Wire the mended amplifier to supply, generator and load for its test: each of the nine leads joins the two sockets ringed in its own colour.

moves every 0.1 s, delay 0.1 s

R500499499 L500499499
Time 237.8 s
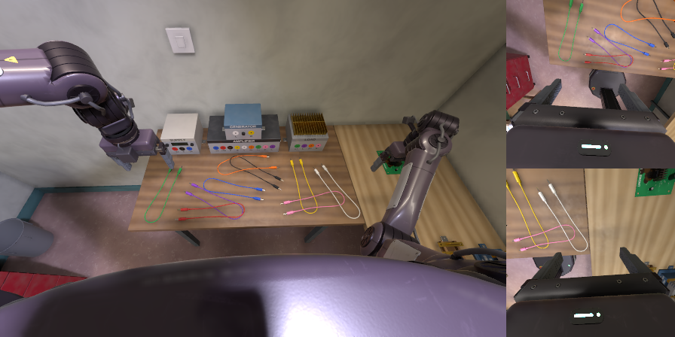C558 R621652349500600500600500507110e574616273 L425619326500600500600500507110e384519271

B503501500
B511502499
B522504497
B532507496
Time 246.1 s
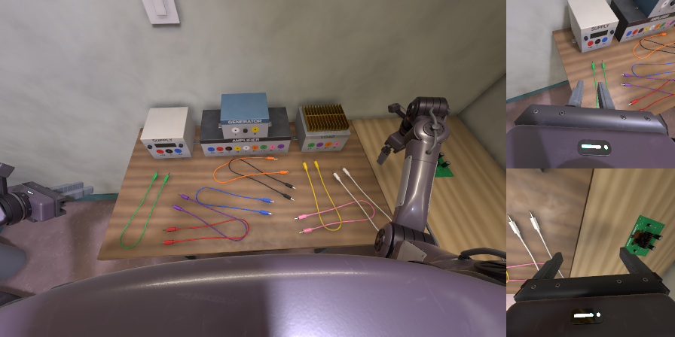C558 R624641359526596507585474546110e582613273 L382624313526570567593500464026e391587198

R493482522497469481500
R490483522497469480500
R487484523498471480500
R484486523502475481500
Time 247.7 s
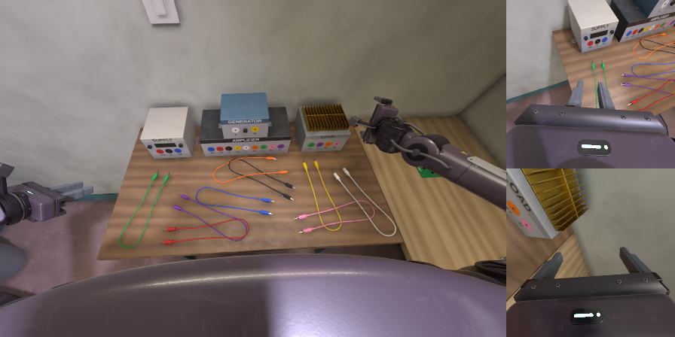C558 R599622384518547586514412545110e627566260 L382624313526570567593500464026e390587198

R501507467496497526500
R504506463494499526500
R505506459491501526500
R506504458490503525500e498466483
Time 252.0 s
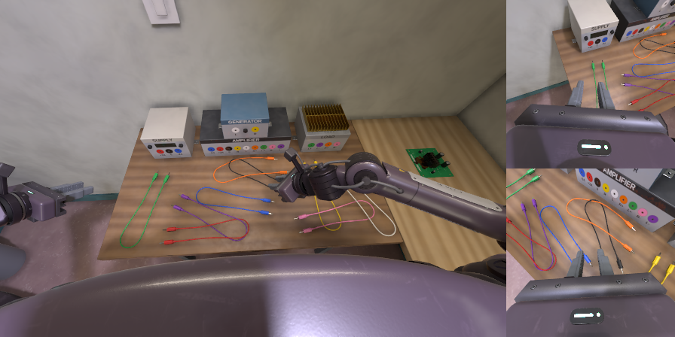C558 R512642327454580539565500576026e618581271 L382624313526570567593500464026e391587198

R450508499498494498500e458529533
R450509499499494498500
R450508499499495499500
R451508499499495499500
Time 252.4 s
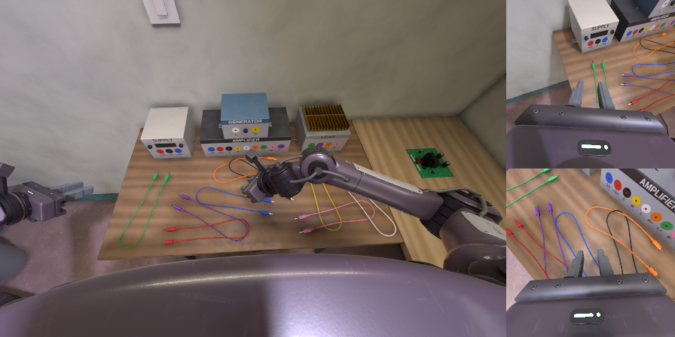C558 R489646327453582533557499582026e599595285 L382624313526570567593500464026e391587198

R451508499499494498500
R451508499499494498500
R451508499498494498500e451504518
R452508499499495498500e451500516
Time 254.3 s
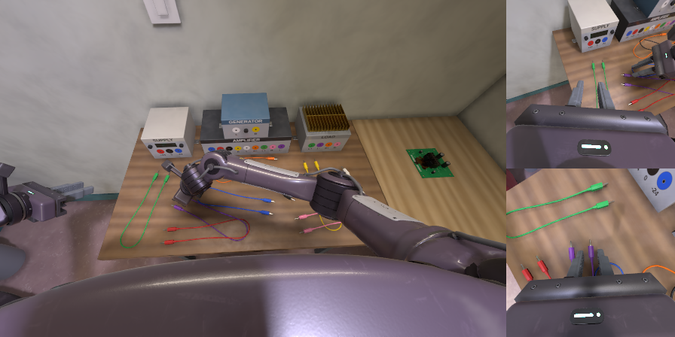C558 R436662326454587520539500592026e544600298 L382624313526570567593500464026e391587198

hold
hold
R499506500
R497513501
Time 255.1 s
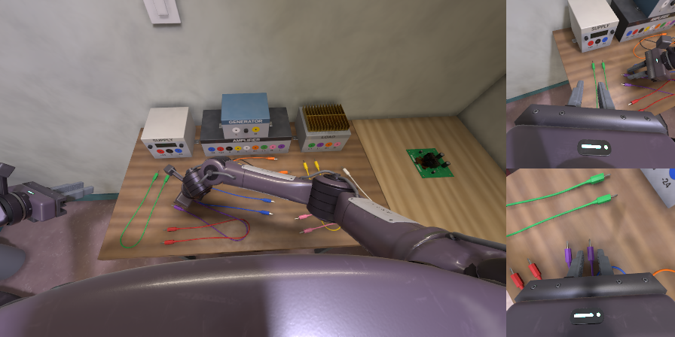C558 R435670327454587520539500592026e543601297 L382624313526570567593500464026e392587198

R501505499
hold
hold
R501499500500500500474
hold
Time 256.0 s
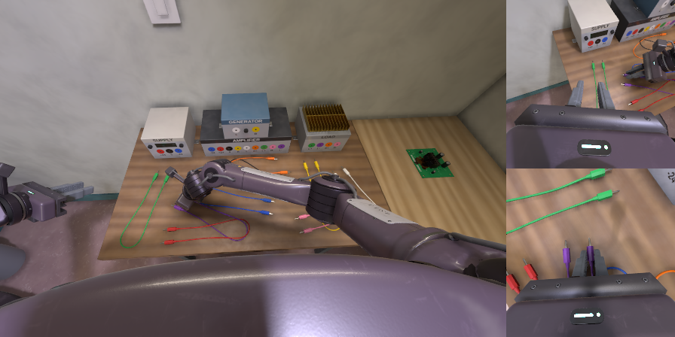C558 R435672327454587520539500592013e542601296 L382624313526570567593500464026e391587198

R501498499
R503489499
R504478498500501501500e506496506
R507467494500503500500
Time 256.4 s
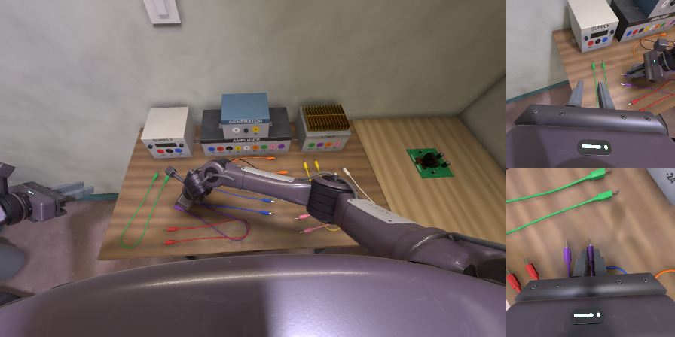C558 R435670327454587520539500592012e543601296 L382624313526570567593500464026e392587198

R512461489500504500500
R525465485500507500500
R539473483500510500500
R547478484500512500500
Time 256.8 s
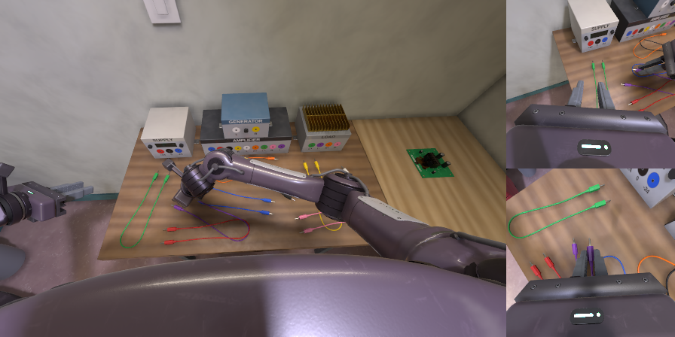C558 R441655323455586523546500589012e550602297 L382624313526570567593500464026e392587198

R549481485500513499500e530510487
R550483486500513499500e526509486 L501499499
R550483487500514500500e523510483
R551486488499514500500e523504489
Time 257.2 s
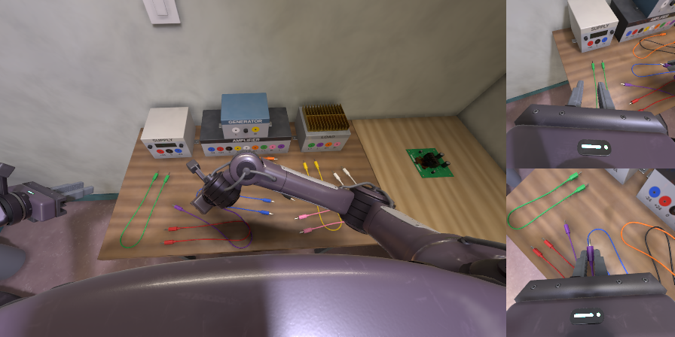C558 R462646317460586531561500579012e564607291 L382624313526570567593500464026e391587198

R552489489500513499500e529485508
R554494490500513499500e536470519
R555499492499514499500e541469514
R556504493499514499500e543478497
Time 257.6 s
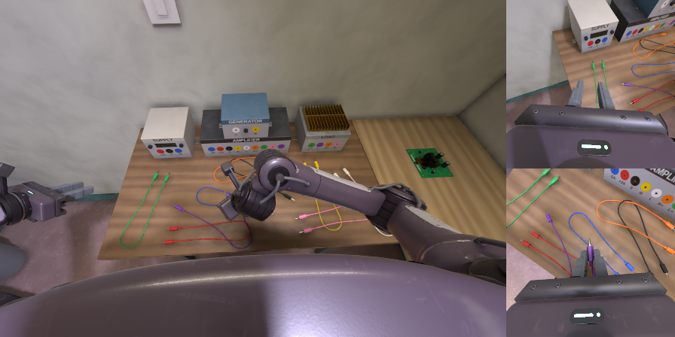C558 R484641313467586539576500565012e579602293 L382624313526569567593500464026e391587198

R555508494499513500500e547484480
R554510495499513500500e551484471
R554510496500513500500e553476466
R554510496500513500500e553466463
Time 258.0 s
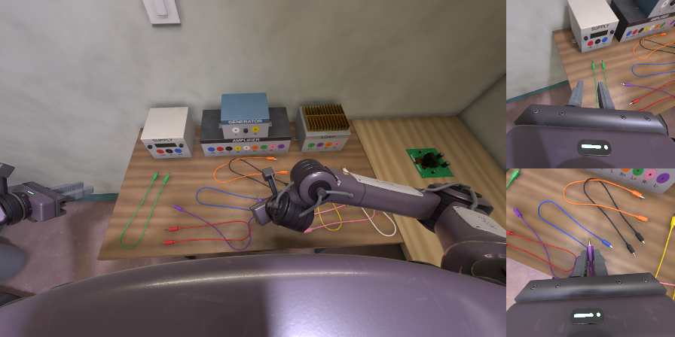C558 R508644311476587544588500548012e600593286 L382624313526569567593500464026e391587198

R554510497500513500500e549458462
R554509498500513500500e541454461
R554507499501513500500e531453462
R554506500501513500500
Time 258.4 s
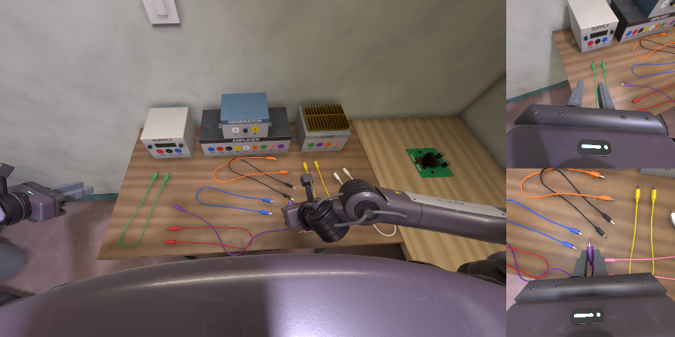C558 R532649310486587547596500529012e621576270 L382624313526570567593500464026e391587198

R555506502500512501500
R555506502500510501500
R554506501501508500500
R554506501501505500500
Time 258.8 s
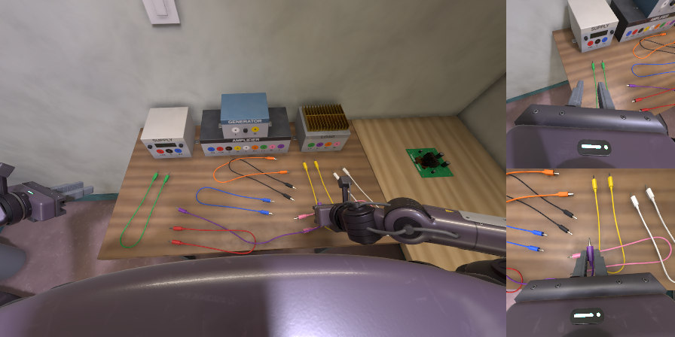C558 R556652311494587549599500512012e629556255 L382624313526570567593500464026e390587198

R554506501
R554506502500501500500
R554506502
R554505502
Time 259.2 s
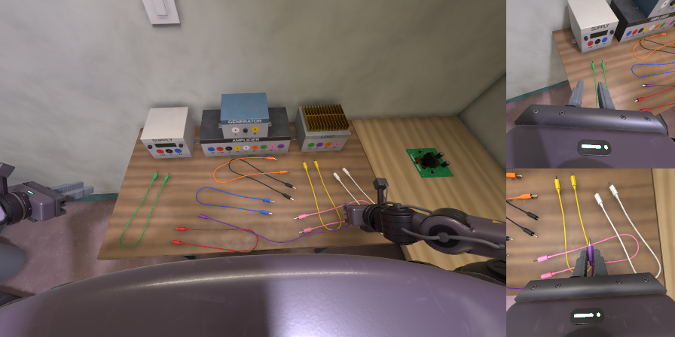C558 R579654313496586550600500507012e630542246 L382624313526570567593500464026e390587199

R554503503
R553502504
R553501504
R553501505e499497494
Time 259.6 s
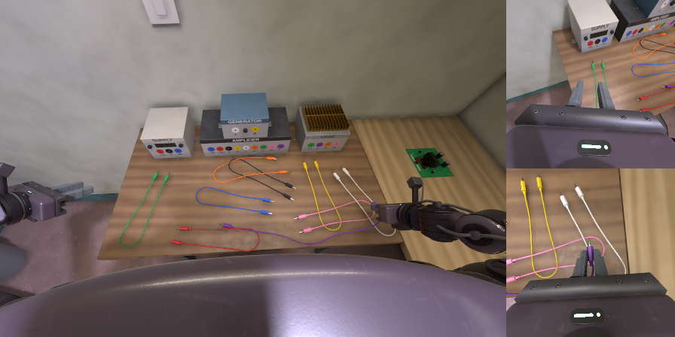C558 R603656315496587550600500507012e629534242 L382624313526570567593500464026e390587199

R554500506
R553499507
R549499509
R531497519
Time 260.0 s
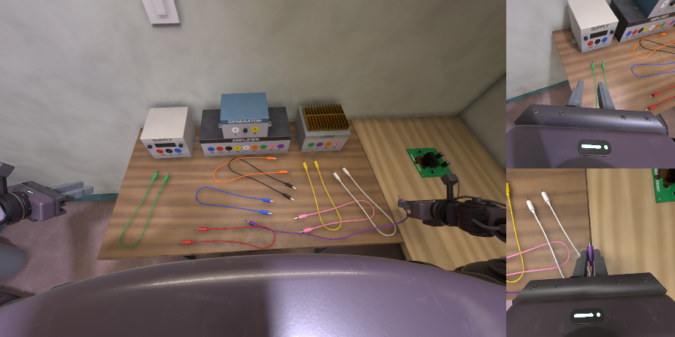C558 R627656318496587550600500507012e629533241 L382624313526570567593500464026e390587199

R508495529
R481495531
R461494528
R453493526500500499500
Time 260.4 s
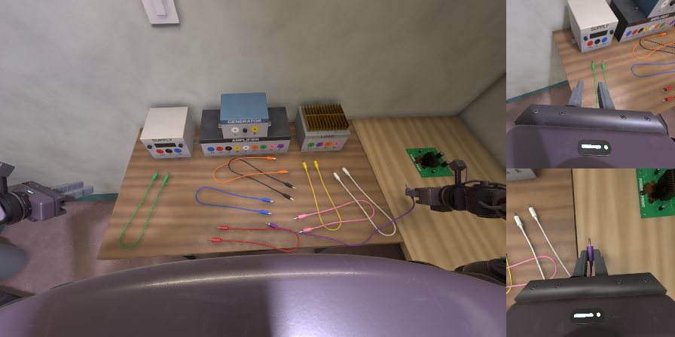C558 R631655329496587550600500507012e629538244 L381624313526570567593500464026e390587199

R452494525
R452495525
R453495526
R454495526
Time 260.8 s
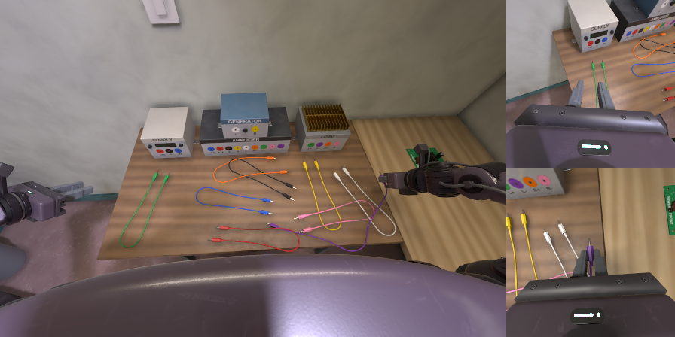C558 R610653341497587550600500507012e630546249 L382624313526570567593500464026e390587198

R453495526
R453496525
R453498525
R454502525e486529534
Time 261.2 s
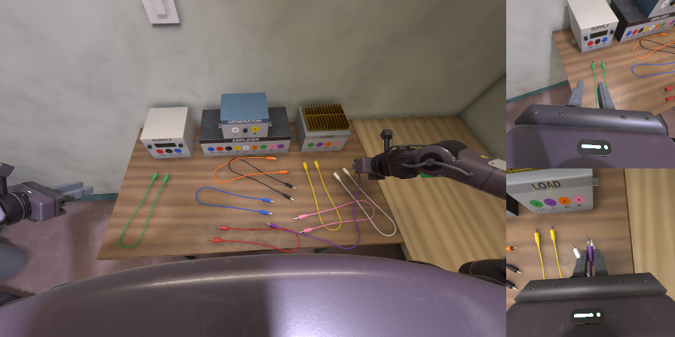C558 R589651352497587550600500507012e628558259 L382624313526570567593500464026e390587198

R457507524
R467513524
R477518523
R488518520
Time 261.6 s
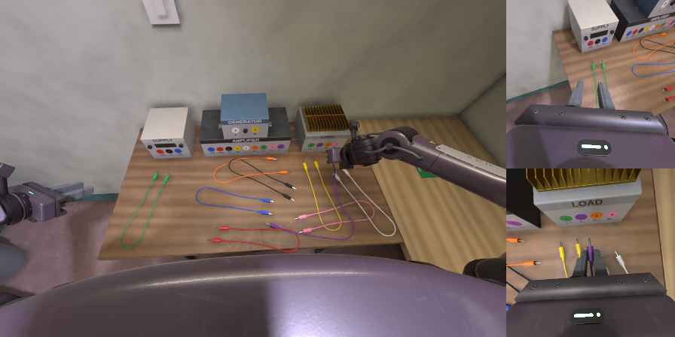C558 R571655363497587550600499507012e621571273 L382624313526570567593500464026e391587198

R497515515
R500508508
hold
hold
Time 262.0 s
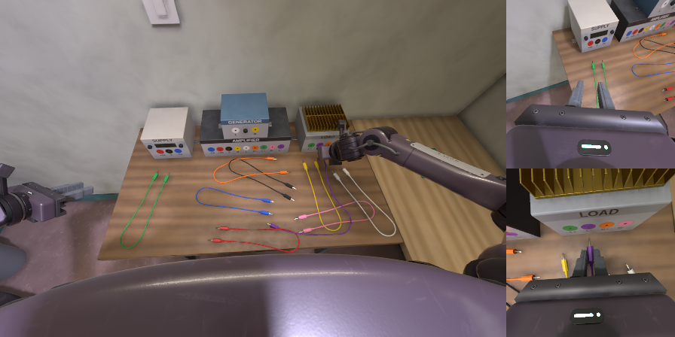C558 R568661370497587550600500507012e616577279 L382624312526570567593500464026e391587198

hold
R501499504
R501499508
R500499509
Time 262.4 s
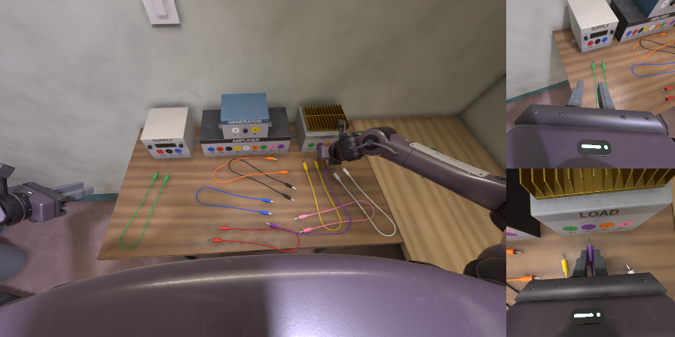C558 R568661371497587550600499507012e615577279 L382624313526570567593500464026e391587198

R499499509
R500499508
R500499507
R500499506
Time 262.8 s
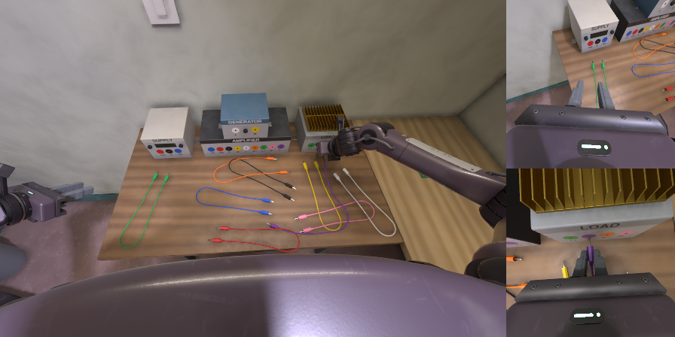C558 R567661375497587550600500507012e613578282 L382624312526570567593500464026e391587198

R500499506
hold
hold
hold
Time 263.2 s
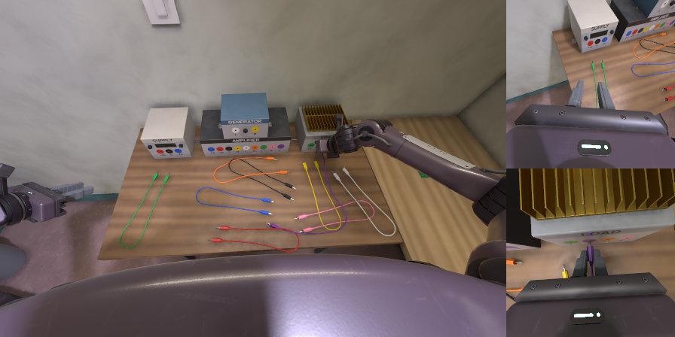C558 R567661377497587549600500507012e612579284 L382624313526570567593500464026e391587198

R501499505
R501498508
R500497511502501500500
R500496511503501500500
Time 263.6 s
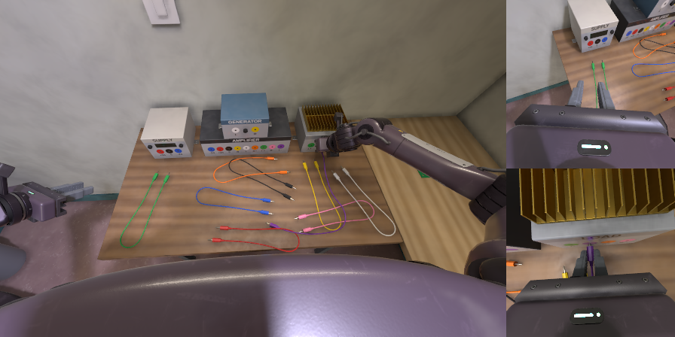C558 R567661379497587549600499507012e611579285 L382624313526570567593500464026e391587198

R500495513504500501500
R500495515
R500494515504501501500
R501494511
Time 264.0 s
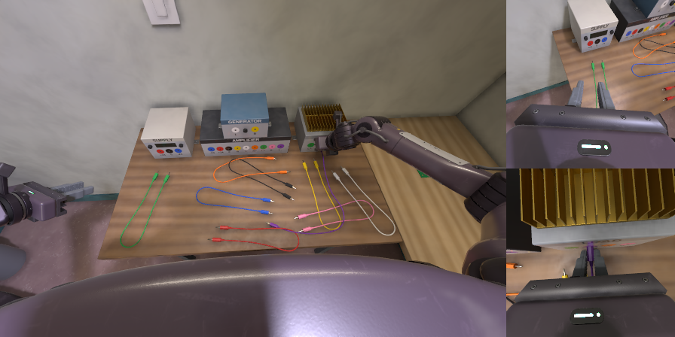C558 R567661381496587549600500508012e610580286 L382624313526569567593500464026e390587199

R501496507503501500500
R501498503502501500500
R501499500
R501500498501500501500
R501500497
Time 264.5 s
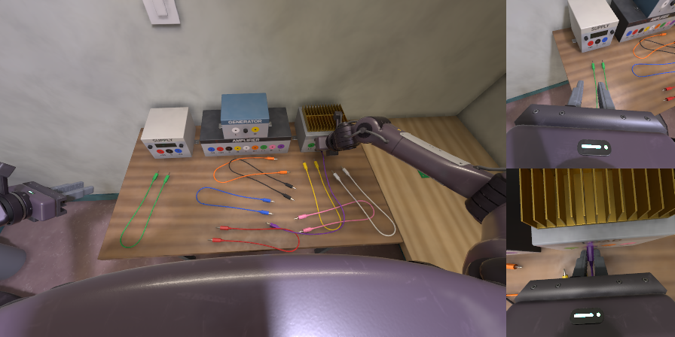C558 R567661380497587549600499507012e611580285 L382624313526570567593500464026e390587198

R501500497500500500500
hold
hold
R501500498500500500512
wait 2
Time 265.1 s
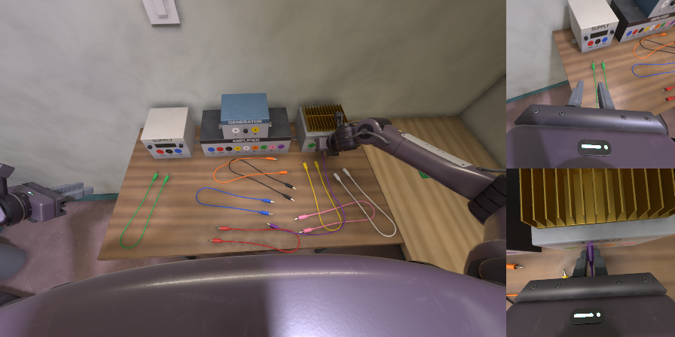C558 R567661379496587550600500507012e611579284 L382624312526570567593500464026e391587198

hold
hold
hold
R500495496 L506500500500502500500
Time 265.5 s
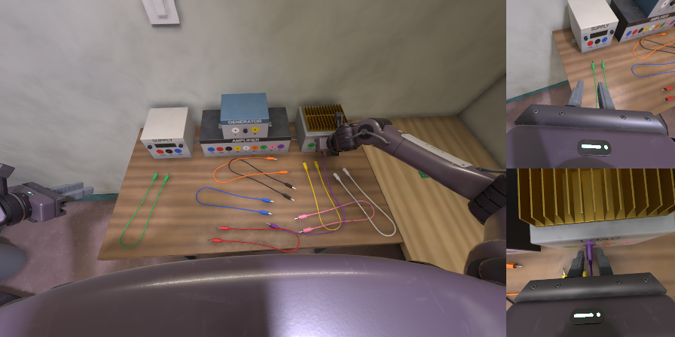C558 R567662379496587550600500507024e611579284 L382624312526570567593500464026e391587198

R500487492 L516502501499504500500
R503479486e511487494 L527504501499506501500
R507473480500499500500 L537506502498510501500
R513470475502497500500 L544508502498513501500
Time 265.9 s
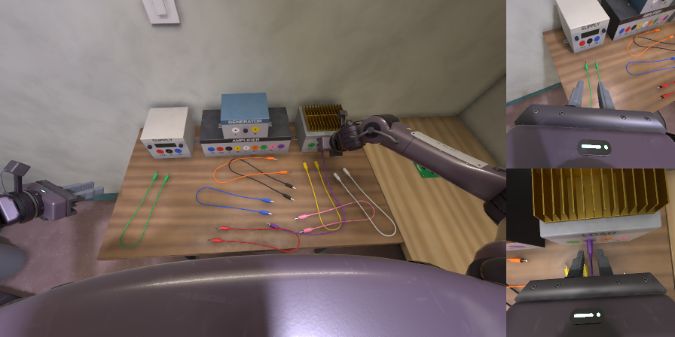C558 R568655375496587550600500507024e614576282 L390626313530571564590500457026e390587198

R518472471504493501500 L548508503498514502500
R523475468505491501500 L550508503498514502500e486492517
R526477467506491501500 L550509503498514501500
R527480467506491501500 L549509503498514501500
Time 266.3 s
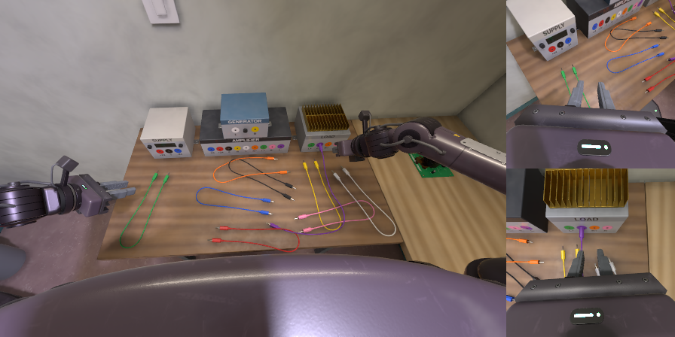C558 R577643362490583554598500518024e625564268 L411630316541574553579500439026e385585204

R528482467506490502500 L548509503498515502500
R528482467506490502500 L548509503498515502500
R528481467506491502500 L549508503498515502500
R527482468505491502500 L546508503499514502500
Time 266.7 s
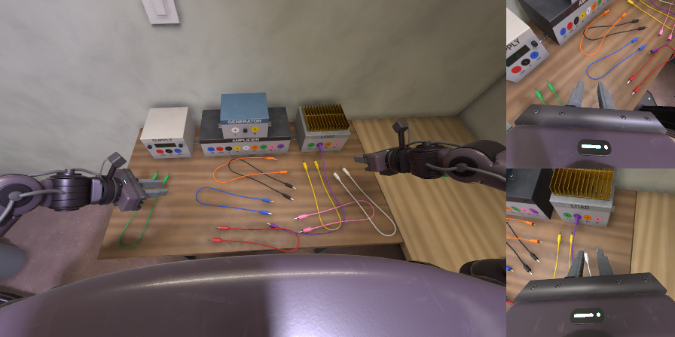C558 R589635348480578560595500532024e630545249 L433634318550577540564500423026e378581217

R525483471505492502500 L542508502499513502500e502513539
R523485472505492502500 L542508502499512502500e513530537
R521486474504493502500 L546508503499514502500e520535541
R519487478504494502500 L547509503499515503500
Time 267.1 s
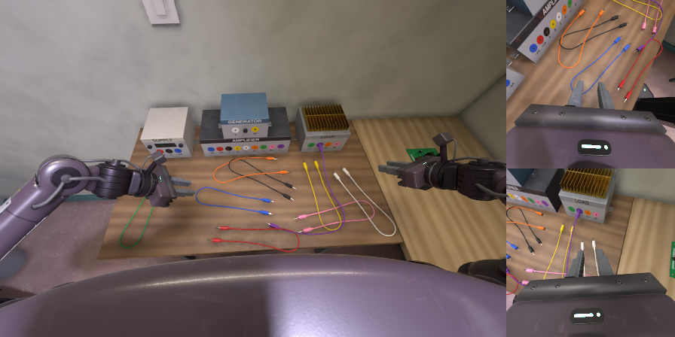C558 R600628335470573562590500543024e627529236 L452639320554579529547500412026e377585234

R515490482503495501500e494490486 L548508503499515503500e524523546
R511493487502497501500 L548508503499514502500e520510548
R505496493 L547508503499514502500e519502549
L546509502500514503500e523500549
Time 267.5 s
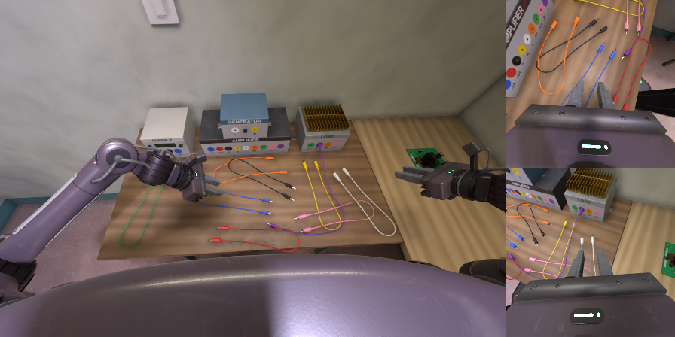C558 R606624329465570563587500549024e624523229 L474643322555582515526500403026e386595254

L546509502500515503500e527498548
L545510502500515503500e533499544
L545511502500514503500e536497541
L542515502500513502500e536496536
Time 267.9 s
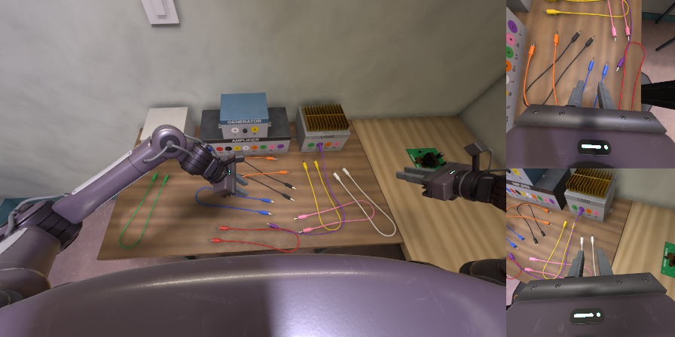C558 R606624328465570563587500549024e624523228 L494648324553585502504500400026e398595275

L533521502500512502500
L523525501500511502500
L512525499501507501500
L503521499501504501500
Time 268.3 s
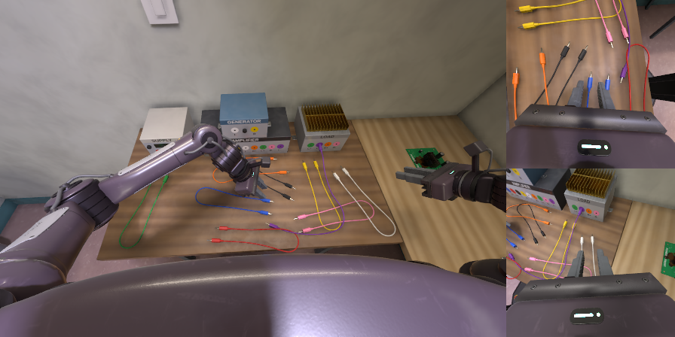C558 R606624328465570563587500549024e623523228 L508657325550586492486499401026e412595287

L499511499
hold
hold
L499500499
hold
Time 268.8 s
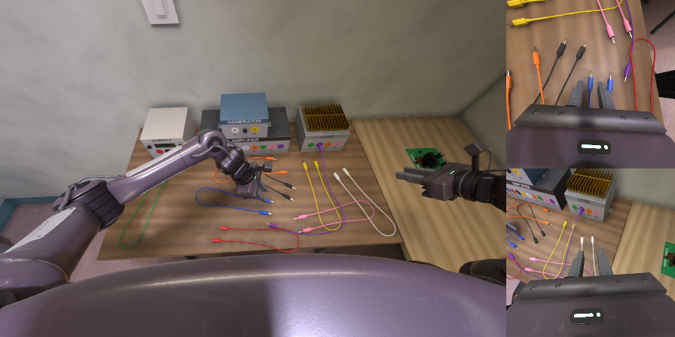C558 R606624328465570563587500549024e623523228 L508662325549587492484500401026e415596287

hold
R498499499 L498499499
R497499499
hold
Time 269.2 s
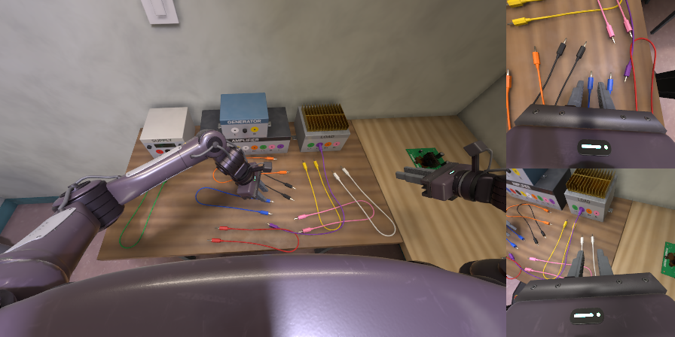C558 R606624328465570563587500549024e623523228 L508662325549587492484500401026e415596287

hold
L500507498
L501514498500501500500
L502517499
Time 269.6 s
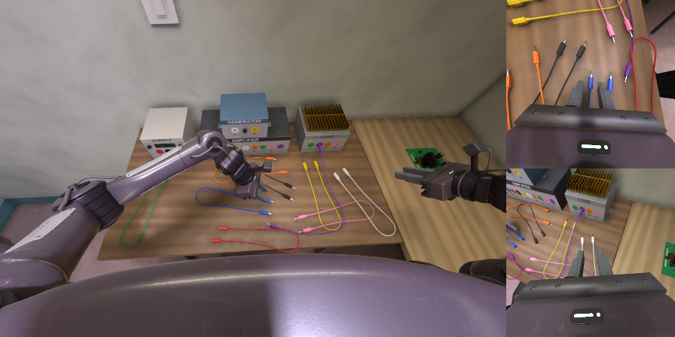C558 R605624328465570563587500549024e623523228 L508663325549587492484500401026e415596287

L501516499
L500513499
L499509499
L499505499
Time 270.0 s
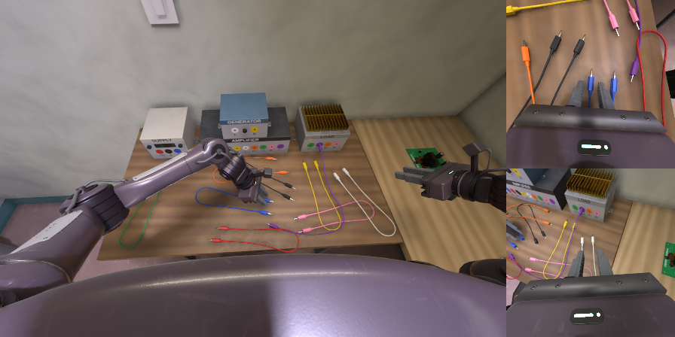C558 R605624328465570563587500549024e623523228 L509671325549587491483499402026e417598286

hold
hold
L499499499501500500474
hold
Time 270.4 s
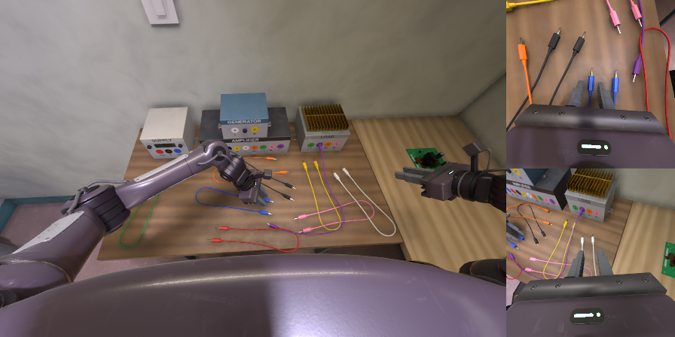C558 R605624328465570563587500549024e623523228 L509672325549587491483499401026e417599286

hold
hold
hold
hold
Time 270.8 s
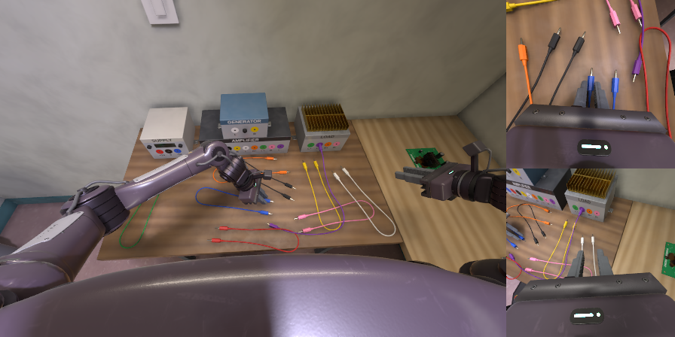C558 R606624328465570563587500549024e623523228 L508672325549587492483500402013e417599286

L499498499
L499490499
L498480500
L496471501500497500500
L494465501499493500500
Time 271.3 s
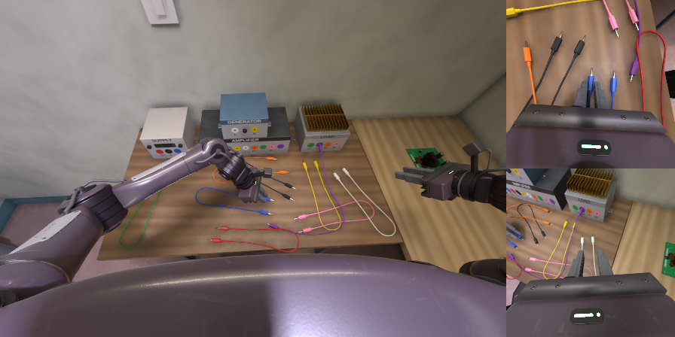C558 R605624328465570563587500549024e623523228 L508668325549587492483500401012e416598286

L490464503500488500500
L485468505500484500500
L479474506500483500500
L474480508500482500500
